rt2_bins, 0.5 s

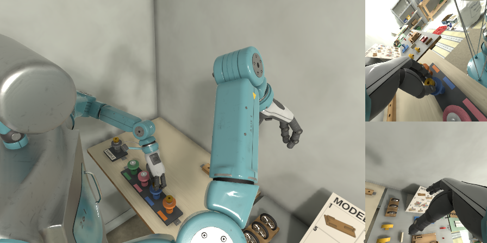R 552 -30 1295, 0 0 -100, 100 0 0, 96, tips 15 -12 123, 21 106 124, 4 106 125. L 326 245 887, 0 -1 -100, -38 92 -1, 17, tips 18 -30 124, 25 -61 126, 5 -61 124. Base. Camera 261 -415 1670, 19 79 -59, 98 -22 3

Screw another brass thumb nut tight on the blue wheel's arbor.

0 128 128 128 128 128 128 0 128 128 128 128 128 128 128 128 128 128 128 128 128 128 141 251 129 135 132 129 124 129 128 126 129 128 128 128
